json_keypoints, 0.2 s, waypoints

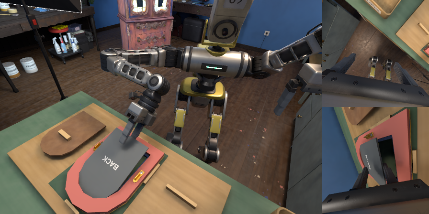R 536 -279 895, 62 -35 -70, -64 29 -71, 42. L 486 186 1067, 0 0 -100, 0 -100 0, 110. Base. Camera 860 -122 1333, -76 -12 -64, -19 98 4
{"right": {"points": [460.8, -236.6, 978.3, 555.4, -287.9, 916.8, 515.9, -269.8, 872.4]}, "left": {"points": [485.5, 185.5, 1186.9, 485.8, 120.5, 1066.9, 485.7, 250.5, 1066.9]}, "base": [0.0, 0.0, 0.000]}

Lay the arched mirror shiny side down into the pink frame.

{"right": {"points": [478.8, -242.6, 972.8, 558.7, -287.7, 889.5, 511.8, -266.2, 855.7]}, "left": {"points": [485.9, 185.6, 1186.3, 486.2, 120.5, 1066.3, 486.0, 250.5, 1066.3]}, "base": [-0.3, 0.0, 0.000]}
